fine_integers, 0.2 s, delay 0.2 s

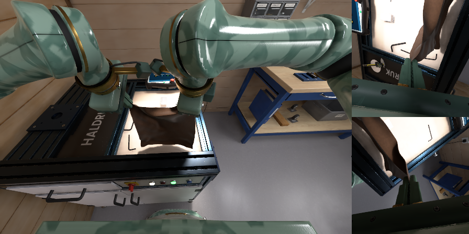R 395 -48 1147, 43 -11 -90, 87 -22 44, 2. L 404 146 1148, 44 -1 -90, -90 2 -44, 2. Base. Head 0 49. Camera 138 0 1388, 66 0 -75, 0 -100 0
39530,-4817,114749,21734,16947,3922,180,40442,14568,114821,-19442,19921,-4593,186,0,0,0,4,8501

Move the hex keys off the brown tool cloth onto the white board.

39879,-4811,113807,21729,16947,3923,447,40790,14576,113977,-19435,19914,-4604,0,16,-6,-4,20,8507
